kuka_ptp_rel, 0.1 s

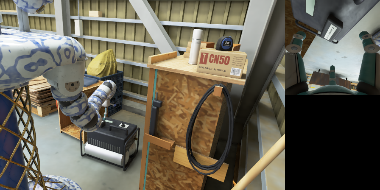R joints 17 13 -34 17 150 39 8, 725 157 480, -7 37 -93, -99 -15 2, 142, tips 0 -82 147, 71 41 146, -72 41 146. Torso joints 180. Camera -381 -831 1201, 83 44 -34, 49 -87 8

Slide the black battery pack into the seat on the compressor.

END
